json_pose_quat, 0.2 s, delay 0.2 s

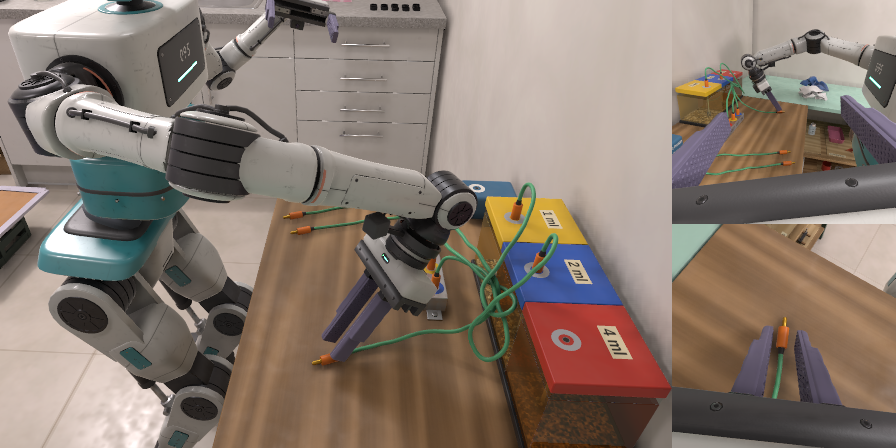R 444 -355 36, -52 -25 -82, -44 90 0, 26. L 312 279 306, 19 -98 -7, -95 -20 24, 128. Base. Camera 482 -857 603, -7 81 -58, 100 9 1
{"right": {"position": [0.444, -0.355, 0.036], "rotation": [0.293, 0.214, -0.929, 0.067], "gripper": 0.026}, "left": {"position": [0.312, 0.279, 0.306], "rotation": [0.495, 0.617, -0.392, 0.469], "gripper": 0.128}, "base": [0.000, 0.000, 0.000]}

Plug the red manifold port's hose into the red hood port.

{"right": {"position": [0.440, -0.358, 0.015], "rotation": [0.292, 0.214, -0.930, 0.067]}}
